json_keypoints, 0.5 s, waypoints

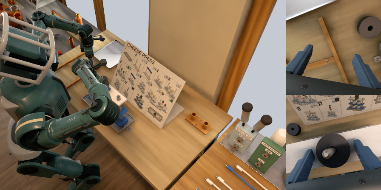R 326 47 225, 38 22 -90, 50 -86 0, 75. L 293 353 114, -1 0 -100, -6 -100 0, 75. Base. Camera 305 -825 1213, 16 60 -78, 97 -25 0
{"right": {"points": [280.1, 20.8, 332.5, 302.0, 88.7, 224.8, 350.0, 6.1, 224.9]}, "left": {"points": [294.8, 353.0, 234.0, 290.4, 306.0, 113.9, 295.9, 401.0, 114.2]}, "base": [0.0, 0.0, 0.000]}

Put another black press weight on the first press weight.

{"right": {"points": [290.9, 23.4, 362.9, 311.8, 90.6, 254.6, 359.8, 8.1, 254.7]}, "left": {"points": [334.1, 276.4, 193.6, 326.0, 229.3, 73.7, 340.9, 323.3, 73.6]}, "base": [0.1, 0.0, 0.000]}
